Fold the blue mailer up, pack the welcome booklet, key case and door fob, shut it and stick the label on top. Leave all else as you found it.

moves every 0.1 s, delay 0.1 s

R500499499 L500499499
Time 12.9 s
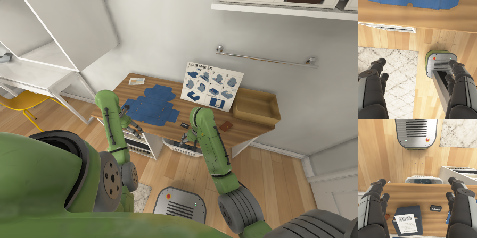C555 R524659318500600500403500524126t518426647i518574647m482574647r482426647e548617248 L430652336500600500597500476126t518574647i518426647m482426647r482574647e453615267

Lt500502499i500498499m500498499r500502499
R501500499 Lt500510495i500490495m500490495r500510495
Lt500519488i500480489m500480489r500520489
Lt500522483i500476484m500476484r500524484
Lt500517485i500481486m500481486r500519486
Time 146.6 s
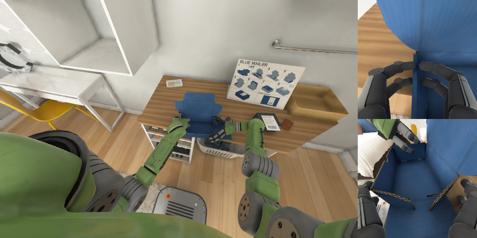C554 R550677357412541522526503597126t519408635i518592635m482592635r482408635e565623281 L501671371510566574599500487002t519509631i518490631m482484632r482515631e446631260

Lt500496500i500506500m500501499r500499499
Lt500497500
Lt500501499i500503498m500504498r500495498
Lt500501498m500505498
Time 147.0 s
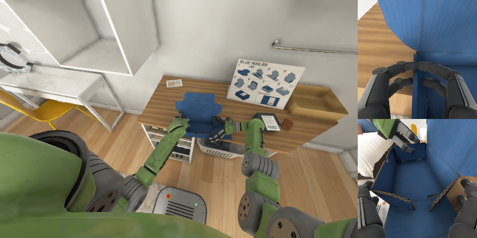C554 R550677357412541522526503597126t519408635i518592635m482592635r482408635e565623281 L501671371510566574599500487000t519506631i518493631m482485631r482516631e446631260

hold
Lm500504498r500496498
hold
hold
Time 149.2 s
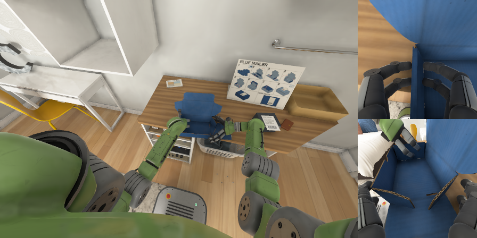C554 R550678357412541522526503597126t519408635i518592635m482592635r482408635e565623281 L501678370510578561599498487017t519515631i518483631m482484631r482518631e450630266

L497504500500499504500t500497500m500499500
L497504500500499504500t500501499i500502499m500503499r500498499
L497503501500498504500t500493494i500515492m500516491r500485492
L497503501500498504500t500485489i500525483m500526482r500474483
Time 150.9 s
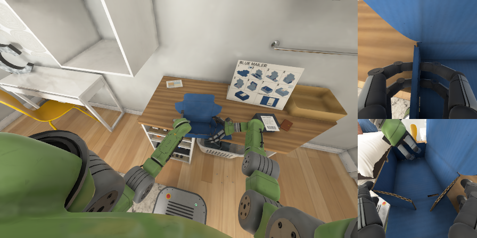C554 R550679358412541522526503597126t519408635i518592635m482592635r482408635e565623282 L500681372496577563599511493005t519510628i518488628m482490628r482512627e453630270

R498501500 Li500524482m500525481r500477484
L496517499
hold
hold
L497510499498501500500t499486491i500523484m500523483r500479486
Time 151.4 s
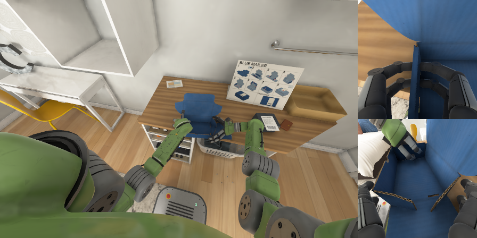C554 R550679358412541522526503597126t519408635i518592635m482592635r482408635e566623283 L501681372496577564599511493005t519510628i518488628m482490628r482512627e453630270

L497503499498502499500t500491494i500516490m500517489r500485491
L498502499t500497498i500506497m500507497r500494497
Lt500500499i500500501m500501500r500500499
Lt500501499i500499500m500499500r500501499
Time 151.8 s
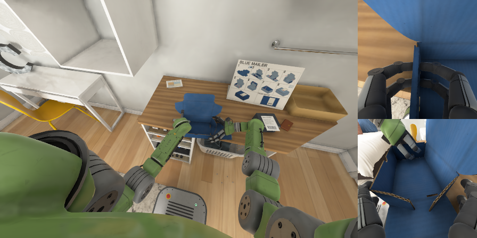C554 R550679357412541522526503597126t519408635i518592635m482592635r482408635e565623281 L500680370498578562599510492005t519510628i518489628m482490628r482512628e452629268

Lt500502500i500498500m500498500r500501500
Lr500501500
L497501501500500499500t500501500
L497496501502501497500
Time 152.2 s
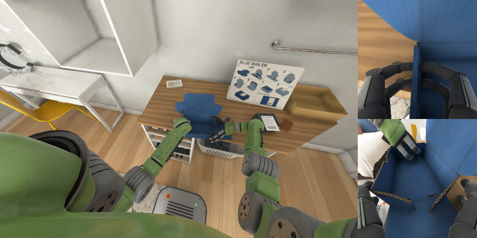C554 R550679357412541522526503597126t519408635i518592635m482592635r482408635e565623281 L500680370497578563599510492009t519512628i518487628m482488629r482514628e452629268

L496491500505502496500
L495490500507502495500
L495489500507502495500
L496489501507502495500
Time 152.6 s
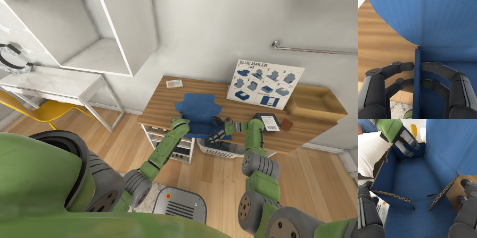C554 R550679357412541522526503597126t519408635i518592635m482592635r482408635e565623281 L500676370503573569599505490010t519513628i518486628m482488629r482514628e448630263

L496490501506502495500
L497496501
L497500501501501499500
hold
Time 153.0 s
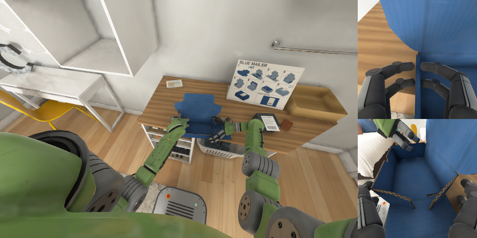C554 R550679357412541522526503597126t519408635i518592635m482592635r482408635e565623281 L500672371509567574599500488010t519513628i518487628m482488629r482514628e446630260

Lt500501501i500499501m500498501r500500501
L497503500500501499500t499499503i500500502m500500502r500501503
L497503501499503494500t499497503i500502502m500503502r500498503
L496503502498505490500i500503501
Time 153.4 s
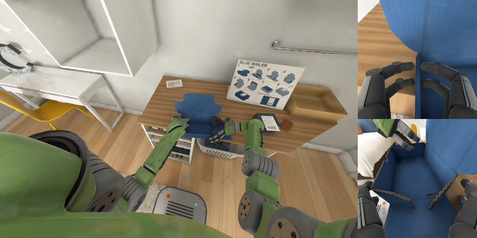C554 R550679357412541522526503597126t519408635i518592635m482592635r482408635e565623281 L500671371511566574599498487010t519512630i518486630m482487630r482515630e446630259

L496503501498504492500t500496500i500504500m500505500r500496500
Lt500496500i500505500m500501500r500500499
Lt500496500r500500499
Lt500496500i500505500
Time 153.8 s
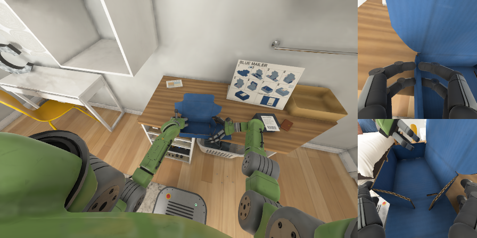C554 R550679357412541522526503597126t519408635i518592635m482592635r482408635e565623281 L499672371519566572598489483000t518507631i518491630m482490631r482514631e445630258

L498508501t500499500i500502500m500501499
L497513500t500500498i500503498m500504498r500496498
L497516500i500502498
L497520500t500499499i500503498m500505498r500496498
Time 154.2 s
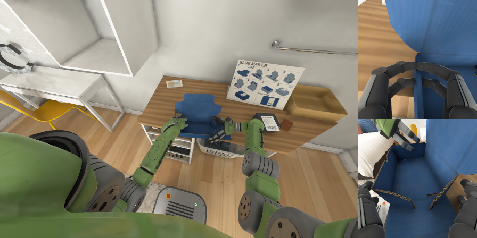C554 R550679357412541522526503597126t519408635i518592635m482592635r482408635e565623281 L500673372520565573598489483000t518506629i518493630m482490630r482513630e445631259

L496523499r500496499
L496526498
L495530498
R498502501 L495532498
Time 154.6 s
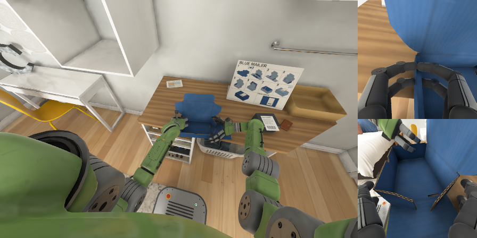C554 R550679358412541522526503597126t519408635i518592635m482592635r482408635e566623283 L501674373521564574598488483000t519506627i518493629m482489630r482512629e446632260

L495532498
hold
L494532497
hold
L494530498t500498502i500505499m500508497r500495498
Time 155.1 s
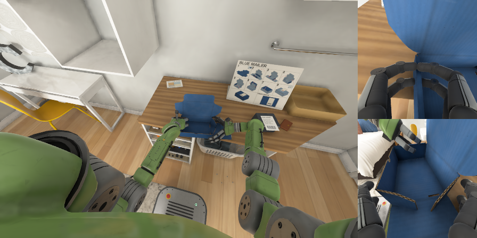C554 R550678358412541523526503597126t519408635i518592635m482592635r482408635e566623283 L501674374521563575598489483000t519506627i518492628m482489630r482512629e446632261

L495518498t500494499i500511495m500515492r500489494
L496506499t500492498i500514493m500518490r500486492
L497503500t500496499i500509495m500512492r500490494
Lt500505503i500499500m500502497r500498499
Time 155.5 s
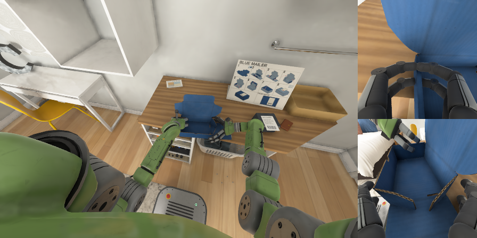C554 R550679357412541522526503597126t519408635i518592635m482592635r482408635e565623281 L500673372519566573598490483000t519505627i518493629m482490631r482512630e446631259

Lt500511504i500492502m500494500r500504501
Lt500512504i500491502m500493500r500505501
Lt500511504m500492501r500505501
Li500496501m500497500r500503500
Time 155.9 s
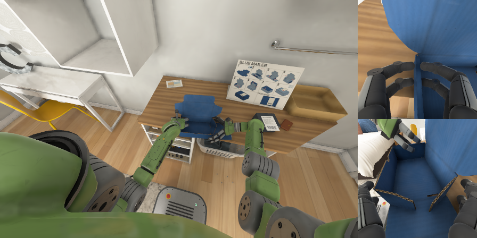C554 R550678357412541522526503597126t519408635i518592635m482592635r482408635e565623281 L500674372519566572598489483015t519516631i518485630m482484631r482516631e446631259

Lt500501500r500501500
R498501498500499499500 L497502500499500501500r500499500
R503500497502494495500 L497502497498497506500
R508499496504490491500 L498502495497495511500t500499500
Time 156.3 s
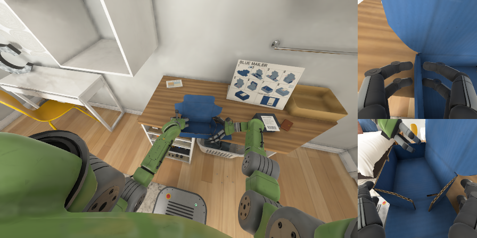C554 R551679357412544520522501597126t519408635i518592635m482592635r482408635e566622282 L500674371515568572599493485017t519517631i518484631m482483631r482517631e446631260

R516499496503491488500 L498505498496496509500
R521500496500495486500t500504502i500497502m500497502r500503502 L498510500496499504500
R515499497499499488500t500506504i500495504m500494504r500505504 L498513501495500501500
R505498497499500492500t500508506i500493506m500492506r500507506 L497512501495500500500t500497500i500503500m500503500r500497500
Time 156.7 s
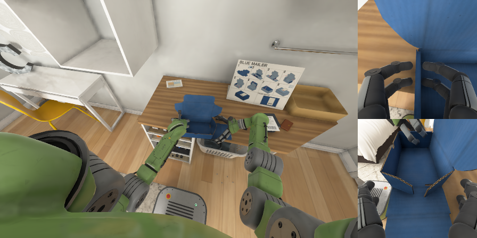C554 R559678356420558514514496599126t519411637i518590636m482589637r482410636e567619283 L500677370507572569599501489017t519517631i518484631m482483631r482516631e448630262

R500499497t500510507i500489508m500489508r500511508 L497509500t500495500i500505500m500505500r500495500
R500499498t500501501i500496503m500495503r500505503 Li500505500m500505500r500495500
Rt500510504i500482507m500482507r500518507 Lt500496500i500505500m500505500r500495500
R499500499t500501501i500496502m500496502r500505502 Lt500497500i500505500m500505500r500498500
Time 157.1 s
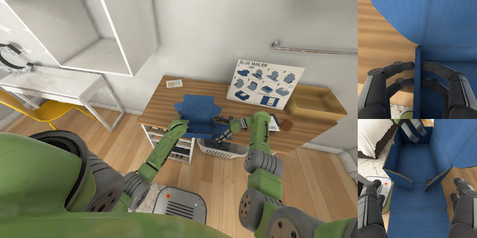C554 R560678356421560513514496599126t519419642i518580643m482578643r482421643e567619283 L500678370507574567599500489008t519512631i518488631m482488631r482512631e448630264

R499500499500500499500t500507504i500493503m500493503r500507503 Lt500499499i500504498m500504498r500496498
R498500498500500498500t500507503i500492501m500493501r500508501 Lt500494495i500512492m500512492r500488492
R497500498500500498500t500509503i500491502 Lt500489491i500519486m500518487r500480486
R497500498500500498500t500508501i500491501m500492501r500509501 Lt500487491i500520486m500519487r500479486
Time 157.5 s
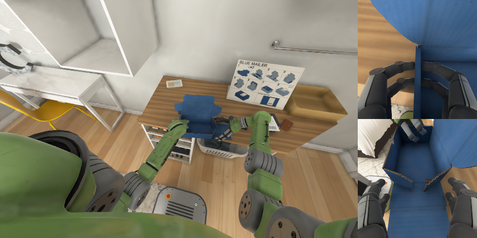C554 R560678355423562514514496599123t519429647i518568646m482568647r482433646e566619282 L500679370507574567599500489005t519511630i518490630m482490630r482511630e448630263

R498500499500500498500t500508500i500494500m500495500r500506500 Lt500488492
R498500499499500498500t500510500i500493500m500493500r500506500
R497500499499500498500t500509500i500495500m500490500r500506500 Lm500519487
Rt500508500i500493500m500494500r500507500
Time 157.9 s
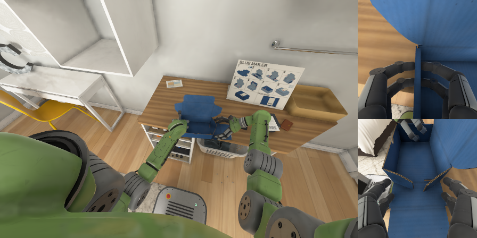C554 R560677356424564513514496599104t519441647i518560647m482559647r482440646e565619282 L500679370507574567599500489004t519510630i518490630m482490630r482511630e448630263

R498501498500500498500t500506500i500490500m500495500r500506500
R498500499t500506500i500493500m500493500r500508500
R497500499500500498500t500506500i500495500m500489500
R496500499t500507500i500493500m500488500r500508500
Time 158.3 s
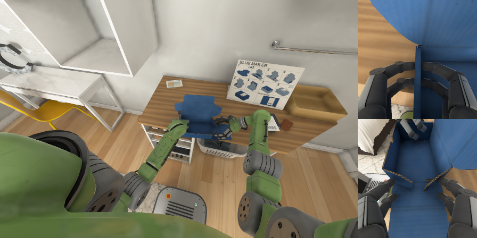C554 R560677356426566514514495599087t518449647i518552646m482550647r482449646e565619281 L500679370507574567599500489004t519510630i518490630m482490630r482511630e448630263

R495500499499500498500t500507500i500489500m500490500r500511500
R495501499499500498500t500507500i500488500r500508500
R494501499500500498500t500507500i500488500m500495500r500510500
R494500499500500498500t500507500i500494500m500493500
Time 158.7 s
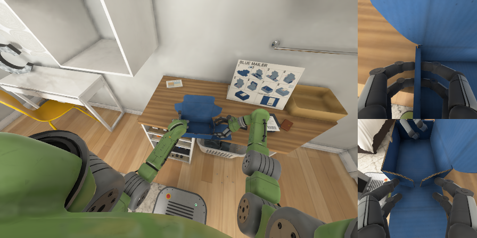C554 R559677356427567513514495599068t518457647i518541646m482541647r482459646e564620281 L500679370507574567599500489004t519510630i518490630m482490630r482510630e448630263

R495500500t500507500i500495500m500495500r500510500
R495501499t500504499i500493499m500494499r500506499
R496501499t500514497i500479496m500481496r500519496
Rt500519496i500473494m500474494r500524494
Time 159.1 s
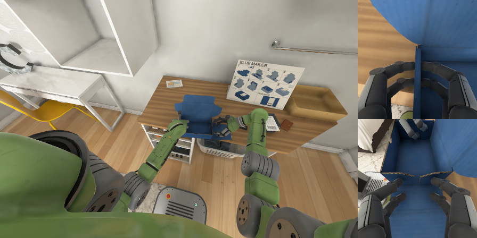C554 R558677356428568513514495599049t518465646i518531645m482531646r482470645e563620281 L500679370507574567599500489004t519510630i518490630m482490630r482510630e448630263

Rt500512498i500486497m500486497r500512497
R497501499t500500501i500502501m500502501r500498501
R492501499t500491503i500513504m500513504r500487504
R487501500t500489503i500516504m500515504r500485504
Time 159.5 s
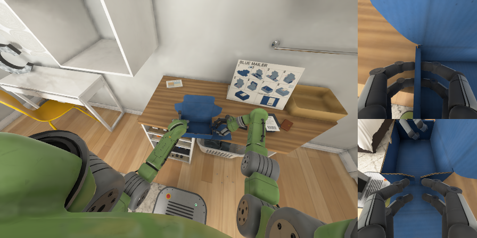C554 R557677356428568513514495599031t518474645i518521644m482522644r482478644e562620280 L500679370507574567599500489004t519510630i518490630m482490630r482510630e448630263

R484501501t500492501i500511502m500510502
R484501501m500506500
R484501501t500497500i500505500m500504500r500497500
R485501501m500503500r500497500
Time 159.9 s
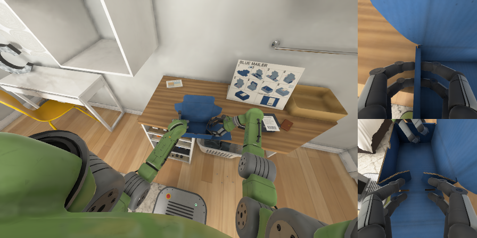C554 R551677357428568513514495599049t518467646i518531646m482532646r482468646e559621280 L500679370507574567599500489004t519510630i518490630m482490630r482510630e448630263

R485501501t500498500i500503500m500503500r500497500
R485501501t500498500i500503500
R490501500t500494501i500506501m500506501r500494501
Rt500488501i500513501m500512501r500488501
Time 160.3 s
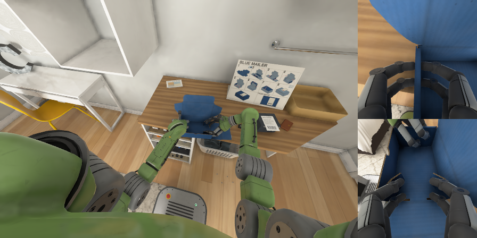C554 R546677357428568513514495599054t518464646i518534646m482536646r482465646e557622279 L500679370507574567599500489004t519510630i518490630m482490630r482510630e448630263

Rt500484500i500517500m500516500r500484500
Rt500486500i500516500
Rt500489499i500514499r500492499
Rt500492499i500511499m500503500
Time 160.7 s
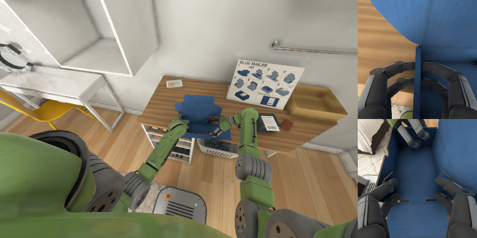C554 R546677357428568513514495599084t518449647i518548647m482550647r482452647e557622279 L500679370507574567599500489004t519510630i518490630m482490630r482510630e448630263

R498500499m500502500r500495500
Ri500509499r500494500
hold
Rt500505500i500502499m500498500r500501499
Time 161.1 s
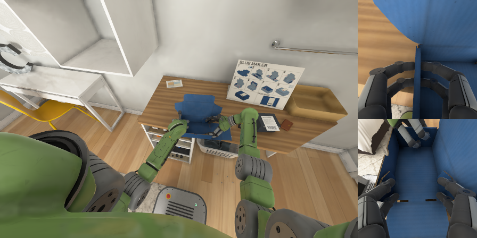C554 R546677357428568513514495599089t518446646i518551647m482551647r482449647e557622279 L500679370507574567599500489004t519510630i518490630m482490630r482510630e448630263

Rt500512500i500493499m500492500r500508499
Rt500514501i500489500m500488500r500511500
Rt500510500i500488500m500488500r500512500
Ri500495500m500495500r500505500
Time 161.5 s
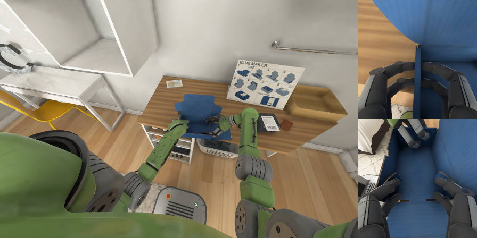C554 R546677357428568513514495599065t518460647i518541647m482541647r482459647e557622279 L500679370507574567599500489004t519510630i518490630m482490630r482510630e448630263

Rt500503500i500495500m500495500r500505500
Rt500504499i500492499m500492499r500508499
Rt500515497i500477495m500477495r500523495
R501501499t500524494i500465489m500465489r500535489
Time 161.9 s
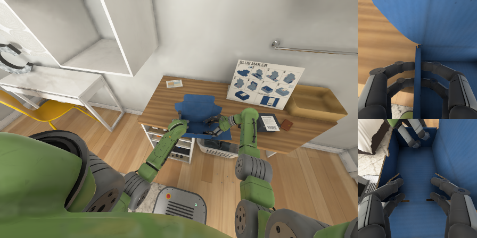C554 R546677357428568513514495599046t518468645i518530645m482530645r482470645e557622279 L500679370507574567599500489004t519510630i518490630m482490630r482510630e448630264

R515500498t500515497i500480495m500479495r500520495
R530498496500500499500t500501501i500500501m500499501r500500501
R538495495500500497500t500487504i500518506m500518506r500482506
R538493494499500495500t500489504i500519506m500519506r500481506
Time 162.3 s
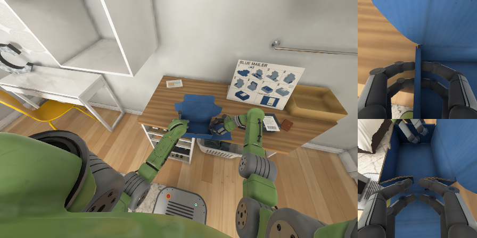C554 R558676356429569514514495599023t518478644i518516643m482516643r482483643e562619280 L500679370507574567599500489004t519510630i518490630m482490630r482510630e448630263

R533490494498500490500t500488502i500518504m500519504r500482504
R518492497499500491500t500491501i500513502m500513502r500487502
hold
hold
